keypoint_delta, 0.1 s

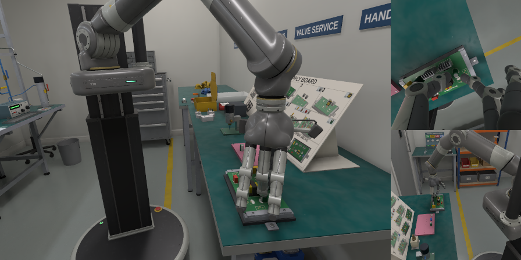R 151 291 458, -2 100 -5, -42 -6 -91, 20, tips 0 -23 176, 30 112 166, 0 21 178, -30 111 168. Base. Camera 1159, -1 31 95, 100 4 0

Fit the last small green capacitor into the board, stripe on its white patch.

R500485505501499504497499496t500500500i500511492m500500500r500512491 B500500500
